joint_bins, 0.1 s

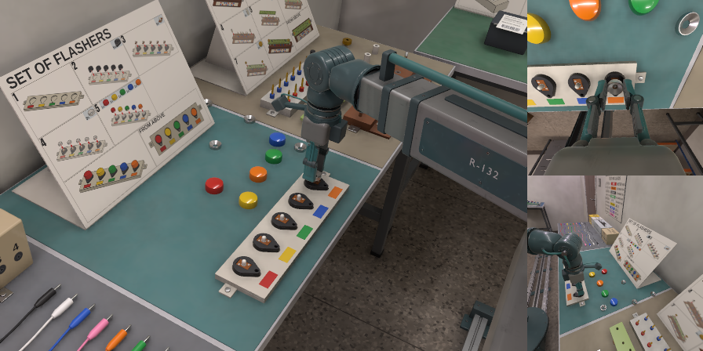R joints 23 84 41 38 0 -84 -24, 542 -213 50, 0 0 -100, 0 -100 0, 27. Torso joints 623. Camera 213 649 771, 35 -69 -63, -86 -50 6

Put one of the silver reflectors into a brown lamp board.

128 127 128 128 128 129 128 44 128
